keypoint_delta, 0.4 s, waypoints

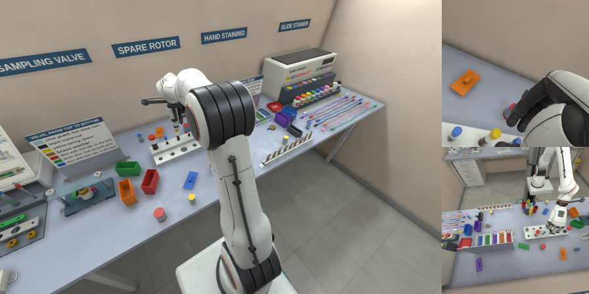R -224 544 719, 1 100 -1, -19 1 98, 32, tips 31 40 177, 30 91 178, 6 95 178, -14 57 94, -31 55 84. Base. Head -32 45. Camera 702, 0 71 71, 100 0 0

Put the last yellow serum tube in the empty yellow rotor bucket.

R495500504497500497496499506t500500500i500500500r500500500l500501500 B500500500
